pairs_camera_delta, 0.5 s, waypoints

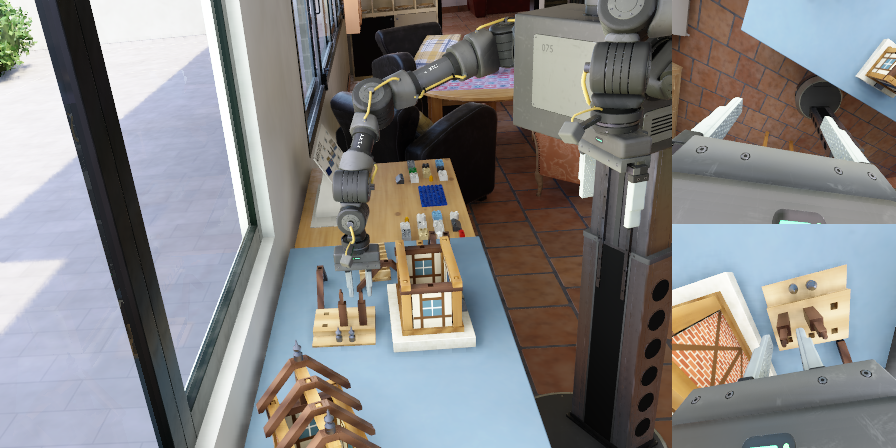R 61 169 1654, 10 90 43, -99 6 9, 34. L 419 -32 1009, 10 90 43, -21 -40 89, 110. Base. Camera 978, -10 -90 -42

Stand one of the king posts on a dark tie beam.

R: position x=+4 y=+41 z=+20 rotation rx=-0.1 ry=+0.0 rz=+0.1 | L: position x=+0 y=+0 z=+0 | base forward=+0 left=+0 turn_left=+0.0
